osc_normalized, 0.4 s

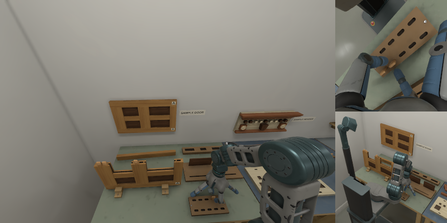R 305 -116 63, -21 0 -98, 98 1 -21, 25, tips 0 -22 157, 124 0 138, 0 22 158, -124 0 138. Base. Camera 29 158 781, 85 -5 -52, -5 -100 0

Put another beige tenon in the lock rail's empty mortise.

[0.002, 0.002, -0.093, 0.000, 0.000, 0.000, 0.89, 0.000, 0.033, 0.000, 0.000, 0.000, 0.000, 0.000, -0.036, 0.001, 0.000, 0.000, 0.000, 0.000, 0.000, 0.000]
